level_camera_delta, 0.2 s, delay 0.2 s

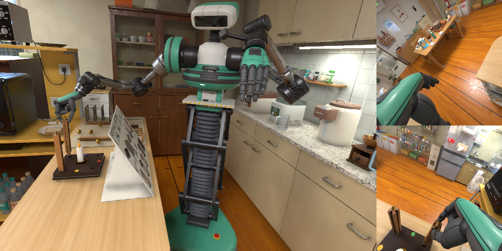R -539 310 914, 4 95 -31, -97 -3 -24, 6, tips 16 33 124, 15 62 125, 7 45 62, -10 43 56, -22 42 50. L 173 99 624, 0 100 0, 23 0 97, 96, tips 15 12 123, 21 -106 124, 4 -106 125, -13 -107 122, -28 -104 102. Base. Camera 1367, 2 32 95, 100 -6 0

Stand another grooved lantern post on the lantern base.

R501509502501500501494t501514496i502486495m500500500r500499501l500500500 L500500500 B500500500
